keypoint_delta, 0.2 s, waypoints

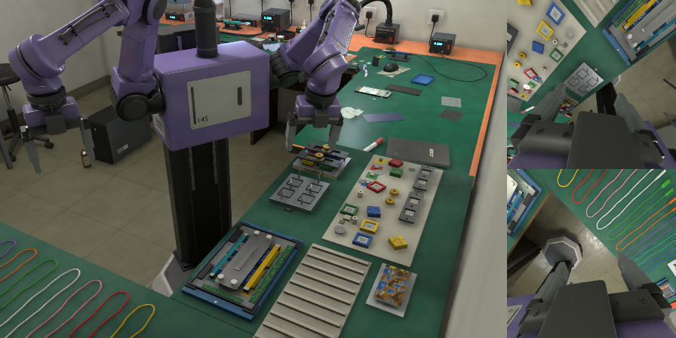R -395 473 803, 0 100 0, -88 0 -47, 94. L 132 526 957, -9 99 15, -99 -7 -12, 94. Base. Camera 1563, 0 53 85, 100 1 0

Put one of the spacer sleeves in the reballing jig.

R500500500500501501500501501 L582560552499492538493508454 B500500500
